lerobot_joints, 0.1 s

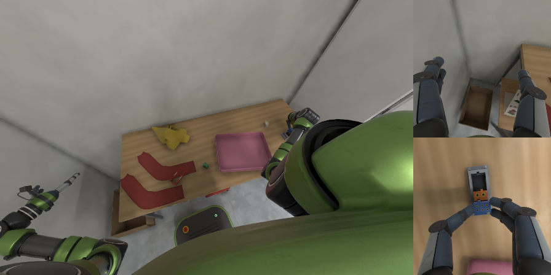R joints 60 24 82 22 -69 117, 396 -759 82, -8 -33 -94, -99 11 4, 25, tips 0 -21 144, 12 21 146, -12 21 147. L joints 58 12 98 69 -104 35, 519 548 172, 86 8 -51, 8 -100 -2, 126, tips 0 75 145, 12 -74 147, -12 -74 147. Torso joints 608. Base. Camera 98 -27 821, 51 -20 -84, -37 -93 0
{"right_j1.pos": 60.2, "right_j2.pos": 23.6, "right_j3.pos": 81.7, "right_j4.pos": 21.5, "right_j5.pos": -69.3, "right_j6.pos": 117.3, "right_grip.pos": 20, "right_thumb_x.pos": 0.0, "right_thumb_y.pos": -20.9, "right_thumb_z.pos": 144.4, "right_index_x.pos": 11.5, "right_index_y.pos": 21.2, "right_index_z.pos": 146.3, "right_middle_x.pos": -11.5, "right_middle_y.pos": 21.0, "right_middle_z.pos": 146.6, "left_j1.pos": 57.7, "left_j2.pos": 11.8, "left_j3.pos": 97.5, "left_j4.pos": 69.1, "left_j5.pos": -103.8, "left_j6.pos": 35.2, "left_grip.pos": 100, "left_thumb_x.pos": 0.0, "left_thumb_y.pos": 75.2, "left_thumb_z.pos": 145.4, "left_index_x.pos": 11.5, "left_index_y.pos": -74.1, "left_index_z.pos": 146.5, "left_middle_x.pos": -11.5, "left_middle_y.pos": -74.1, "left_middle_z.pos": 146.5, "t1.pos": 607.6, "forward.pos": 0.0, "left.pos": 0.0, "turn_left.pos": 0.0}

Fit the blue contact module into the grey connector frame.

{"right_j1.pos": 60.2, "right_j2.pos": 23.8, "right_j3.pos": 80.8, "right_j4.pos": 21.8, "right_j5.pos": -68.8, "right_j6.pos": 117.0, "right_grip.pos": 8, "right_thumb_x.pos": 0.0, "right_thumb_y.pos": -9.7, "right_thumb_z.pos": 140.7, "right_index_x.pos": 11.5, "right_index_y.pos": 11.5, "right_index_z.pos": 143.5, "right_middle_x.pos": -11.5, "right_middle_y.pos": 10.4, "right_middle_z.pos": 143.6, "left_j1.pos": 57.7, "left_j2.pos": 11.8, "left_j3.pos": 97.5, "left_j4.pos": 69.1, "left_j5.pos": -103.8, "left_j6.pos": 35.2, "left_grip.pos": 100, "left_thumb_x.pos": 0.0, "left_thumb_y.pos": 75.2, "left_thumb_z.pos": 145.4, "left_index_x.pos": 11.5, "left_index_y.pos": -74.1, "left_index_z.pos": 146.5, "left_middle_x.pos": -11.5, "left_middle_y.pos": -74.1, "left_middle_z.pos": 146.5, "t1.pos": 607.6, "forward.pos": 0.0, "left.pos": 0.0, "turn_left.pos": 0.0}
